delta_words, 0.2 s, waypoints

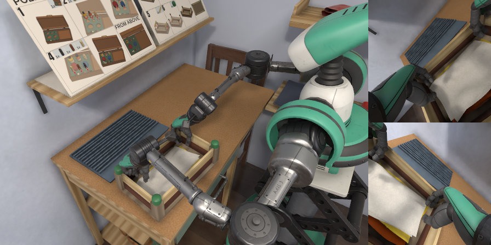R -7 703 707, 9 99 -7, -84 12 53, 25, tips 15 27 125, 23 66 125, 6 67 125, -10 40 66, -21 39 60. L -145 701 541, 10 99 -9, 66 -13 -74, 25, tips 15 -27 124, 23 -67 125, 6 -67 126, -10 -40 66, -22 -39 60. Base. Camera 1585, 0 65 76, 100 0 0

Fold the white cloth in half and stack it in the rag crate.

R up 2 close 1t500500500i500500500m500500500r500500500l500500500 L up 2 close 1t500500500i500499500m500500500r500500500l500500500 B500500500
